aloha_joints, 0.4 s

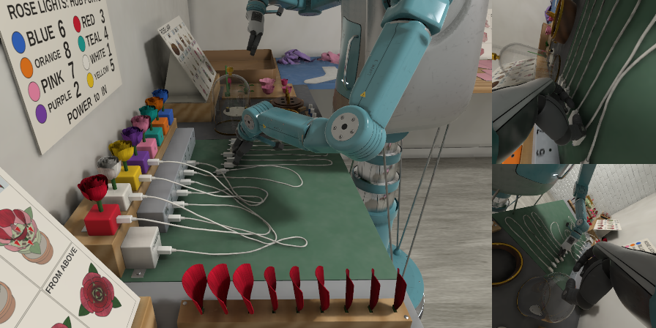R joints 53 68 -43 125 96 -67 -46, 398 -220 257, 24 -1 -97, 0 100 -1, 9, tips 18 30 106, 18 64 108, 6 44 74. L joints 31 28 -56 95 43 -42 -52, 453 51 2, 46 0 -89, 0 100 0, 9, tips 18 -30 106, 18 -64 108, 6 -44 74. Torso joints 329. Base. Camera 383 1013 512, 3 -88 -48, -100 -2 -3
[0.535, 0.482, -0.985, 1.653, 0.755, -0.739, -0.912, 0.09, 0.018, -0.030, 0.106, 0.018, -0.064, 0.108, 0.006, -0.044, 0.074, 0.923, 1.187, -0.753, 2.187, 1.670, -1.172, -0.808, 0.09, 0.018, 0.030, 0.106, 0.018, 0.064, 0.108, 0.006, 0.044, 0.074, 0.329, 0.000, 0.000, 0.000]

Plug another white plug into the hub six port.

[0.555, 0.473, -0.988, 1.624, 0.779, -0.734, -0.930, 0.09, 0.017, -0.030, 0.106, 0.017, -0.064, 0.108, 0.006, -0.044, 0.074, 0.922, 1.187, -0.753, 2.187, 1.670, -1.172, -0.808, 0.10, 0.018, 0.030, 0.106, 0.017, 0.064, 0.108, 0.006, 0.044, 0.074, 0.328, 0.000, 0.000, 0.000]
